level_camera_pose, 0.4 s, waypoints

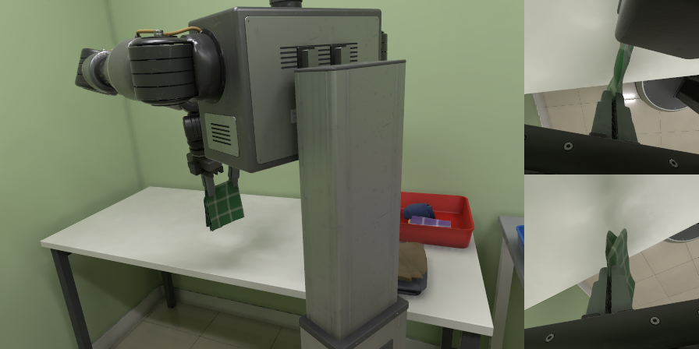R -123 365 1106, -17 98 2, 70 14 -70, 3. L -189 365 1038, 1 98 20, 71 14 -69, 3. Base. Camera 636, -2 30 95, 100 8 0
R469591526483598502570514430003 L453591510501598520571514431003 B500500500

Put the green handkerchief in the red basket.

R469591526483598502571514431002 L453591509501598521571514431000 B500500363
